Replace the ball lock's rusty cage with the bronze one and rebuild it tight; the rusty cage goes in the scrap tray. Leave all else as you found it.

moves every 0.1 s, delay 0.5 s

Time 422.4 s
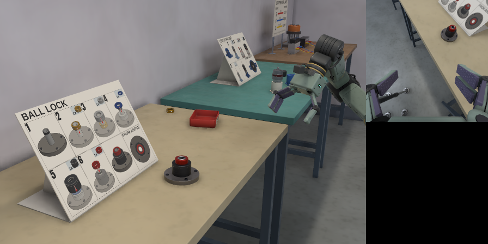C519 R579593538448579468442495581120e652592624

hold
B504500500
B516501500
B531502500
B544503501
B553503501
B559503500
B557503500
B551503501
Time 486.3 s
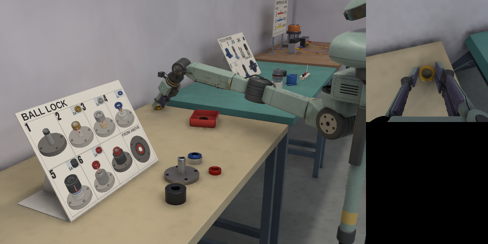C519 R469632706455579542568500574038e573598634

R504461485500497500500
R506473475500496500500
R509484467500495500500
R510492455500493500500
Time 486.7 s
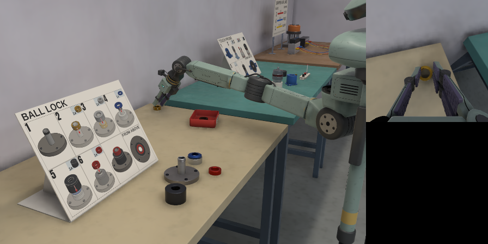C519 R469629706455579541568500574029e572596633

R513498447500491500500e538507522
R514501444499490499500e533508517
R514502443499490499500
R513501443499491500500
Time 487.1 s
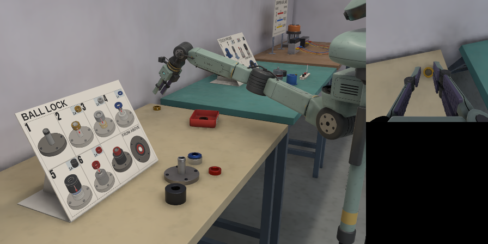C519 R471614700453579540565500576029e576589635

R513502443499491500500
R513501444499491499500
R513501444499490499500
R513501445499490499500
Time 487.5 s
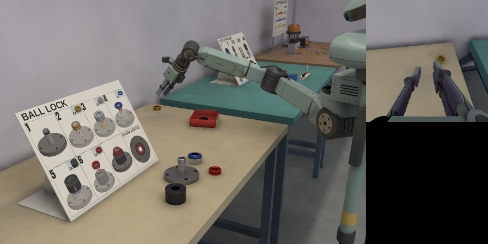C519 R476611680449578535556499583029e592591644

R514501443498490499500
R513501444499491500500
R512501444499491500500
R513501444499491499500
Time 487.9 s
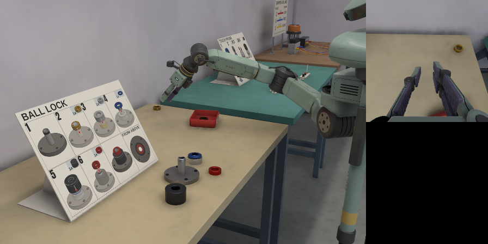C519 R481611656444578529545499589029e601591647

R513501443499491499500
R513500444499491500500
R513500444499490500500e490501497
R513500445500490499500
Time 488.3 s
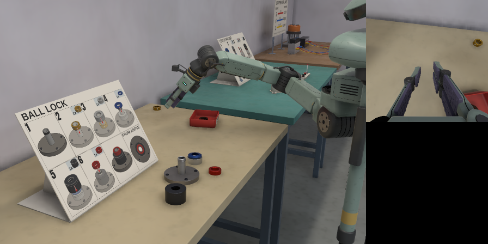C519 R487611632441578521532499595029e604591648

R513501444500491499500
R513500444499491500500
R513500445499491500500
R512501446499491500500
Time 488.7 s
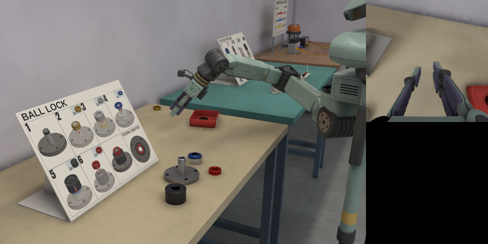C519 R492611609439578513520500598029e603590647

R511501443500490499500
R507500444500490499500
R503501444500491500500
R499502443499491500500
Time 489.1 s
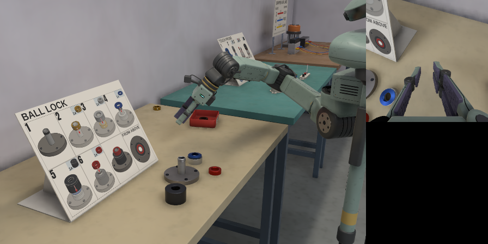C519 R498611585438578504506500600029e596588645

R495502444499491500500
R493501447500491500500e465497471
R493502456500493500500
R495506470499495500500
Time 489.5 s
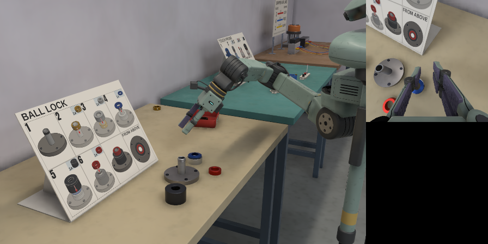C519 R502611561439579496493499600029e586584639

R497507484499497501500
R499505494
hold
hold
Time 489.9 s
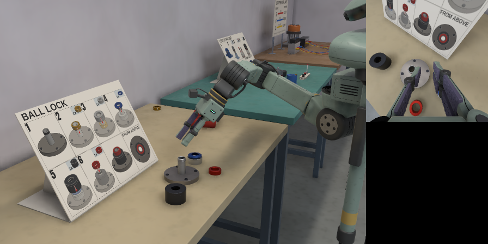C519 R501612537440579488480499598029e570581627

R502499510500501500528
R505499521500503500500
R508499535500505500500
R510499544500507500500
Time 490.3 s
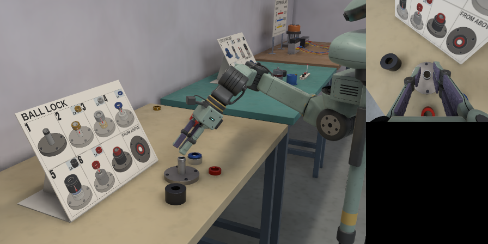C519 R499615528440579485475500597029e565581622

R510499552500509499500
R509499555500509499500
R505500556500509500500
R500500556501509500500
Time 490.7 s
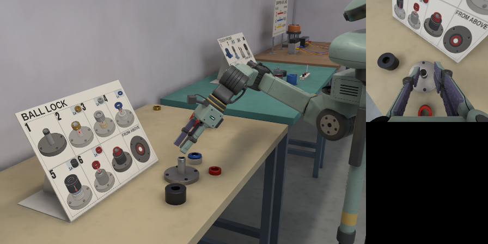C519 R500614533440578486477500597037e568582625

R494500555501509499500
R490500554500509499500
R487500555500509500500
R486500554501509500500
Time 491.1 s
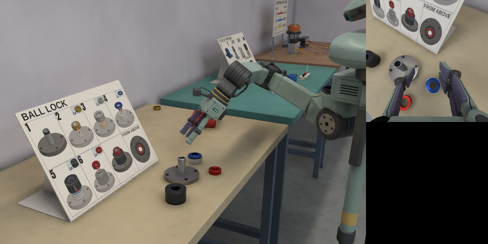C519 R504614554439579493488500599057e582584637

R485500554501509500500e515508507
R485500554500509500500e511509505
R485500555500509500500
R485500554500509501500
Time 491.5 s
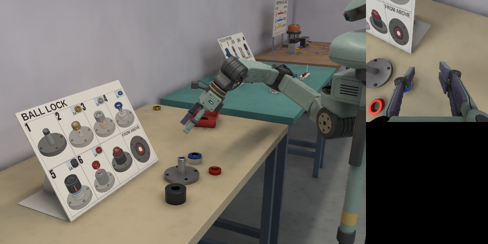C519 R502614578439579501502500600057e596588645

R485500553501509501500
R485500554501509500500
R486499554501509500500
R486499554500509500500
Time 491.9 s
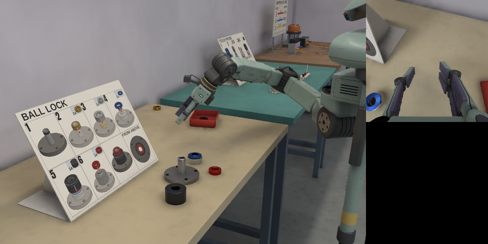C519 R496614601439579509514500599057e603591648

R485499554500509501500
R484500554501509501500
R485500554501509500500
R485499553501509500500
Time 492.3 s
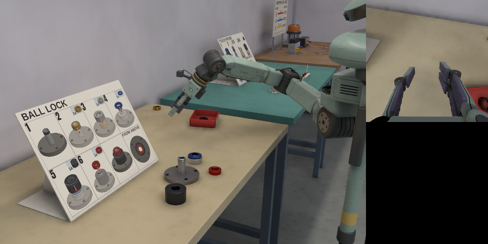C519 R490614624441579516527500596057e605593649

R485499555501510501500
R485499553501509501500
R485500554501509501500
R484499553501509501500
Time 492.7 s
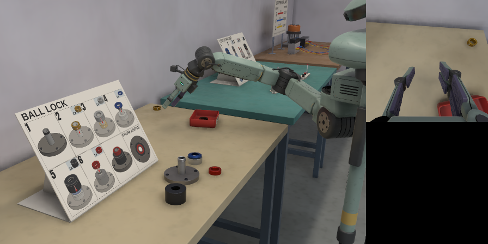C519 R484614648444579524539500592057e603593648

R484499553501509501500
R485500551501509501500
R487509544501508501500
R488517537501506500500
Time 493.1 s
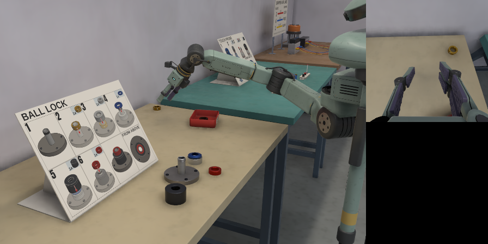C519 R478614671448579531551500586057e596592646

R491523524501504500500
R495524510
R498520504
R499512501501501501500
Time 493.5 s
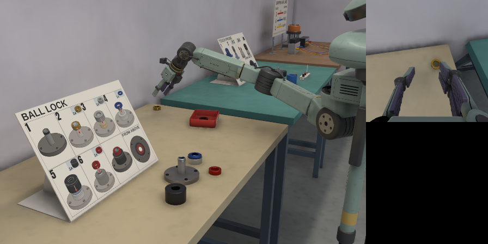C519 R472614694452579537562500579057e582590638

R498506499
hold
hold
R500501500
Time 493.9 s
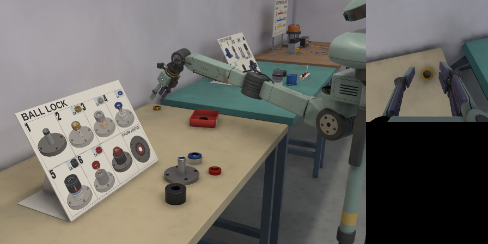C519 R469623705454579540566500575057e570592630

R500504500
R499508500
R499511500
R499511499500500500496
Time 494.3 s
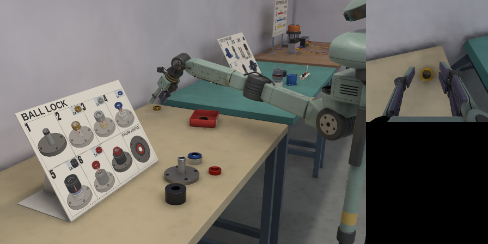C519 R468627705454579541567500574057e571595632

R500509500
R500506500500500500492
R500504500
R500503500500500500479
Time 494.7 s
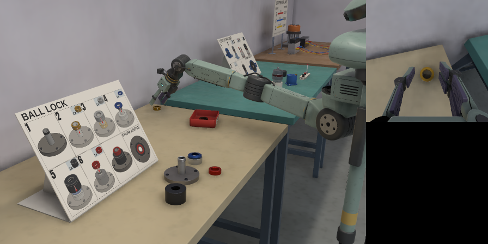C519 R468629705454579541567500574057e571596632

hold
R500501500
hold
hold
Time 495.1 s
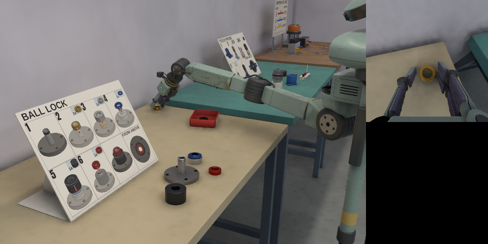C519 R468633705454579541567500574048e572598633

hold
hold
R500501499
hold
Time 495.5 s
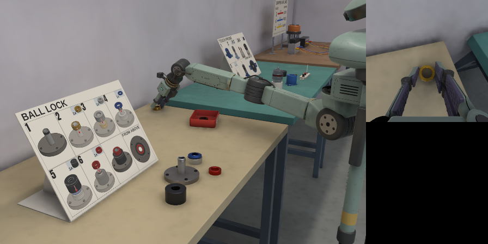C519 R468633705454579541567500574038e572598633

hold
hold
R500497499
R501492499
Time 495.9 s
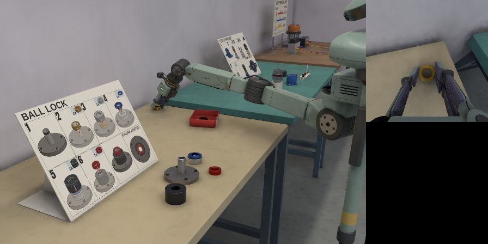C519 R468633705454579541567500574037e572598633

R501486498
R501485498
R500486498
R500490499
R500494499
hold
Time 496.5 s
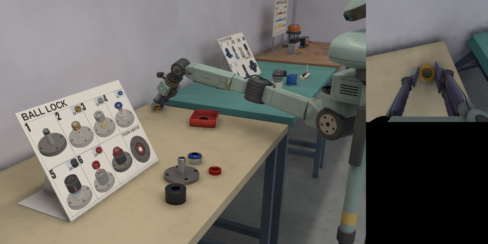C519 R468632705454579541567500574037e573597633

hold
hold
hold
R500490500
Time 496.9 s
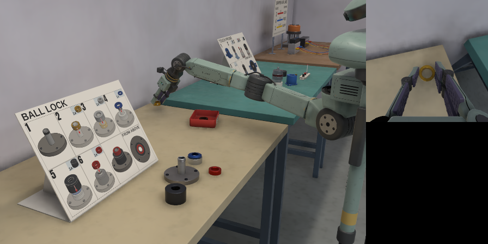C519 R468626704454579541567500574037e573595633

R501479498
R503468488500498500500
R507467476500496500500
R510477464500494500500
R513491454500492500500e539503525
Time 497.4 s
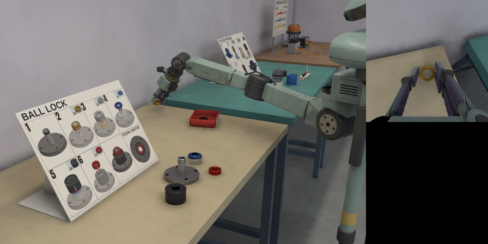C519 R468626704454579541567500574037e573594633

R515499447499491499500e537507522
R516501446499491499500
R515500444499491499500
R515501444499491499500
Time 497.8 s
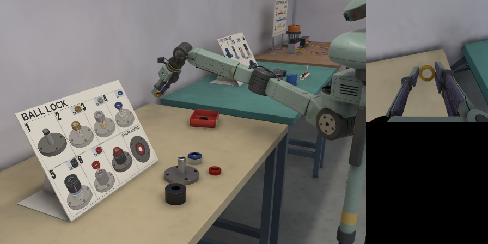C519 R470613697452578540564500577037e577589635

R515501445498490500500
R516501443499490500500
R515500443499490499500
R515501443499491499500
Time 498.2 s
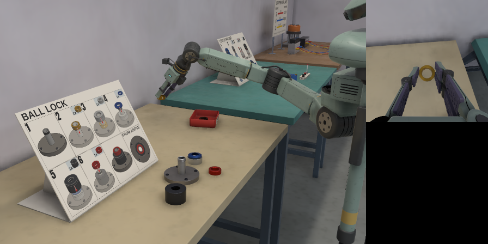C519 R476612675448578535554499584037e593591644

R515501444499491499500
R515501444499490500500
R515500444499490500500
R516500443499491499500
